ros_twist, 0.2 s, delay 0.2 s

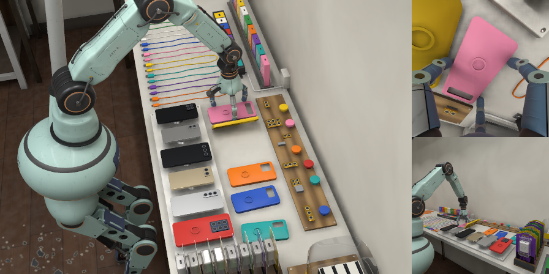R 473 100 19, 0 -1 -100, -1 100 -1, 111, tips 0 -64 146, 55 32 147, -55 32 147. Base. Camera 210 -1424 1458, 8 69 -72, 98 -17 -6

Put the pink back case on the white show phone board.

twist: {linear: {x: 0.000, y: 0.000, z: 0.000}, angular: {x: 0.00, y: 0.00, z: 0.00}}
gripper: {position: 0.108}
thumb: {thumb_x: 0.000, thumb_y: -0.035, thumb_z: -0.001}
index: {index_x: 0.016, index_y: 0.008, index_z: 0.000}
middle: {middle_x: 0.000, middle_y: 0.000, middle_z: 0.000}
cmd_vel: {linear: {x: 0.000, y: 0.000}, angular: {z: 0.00}}
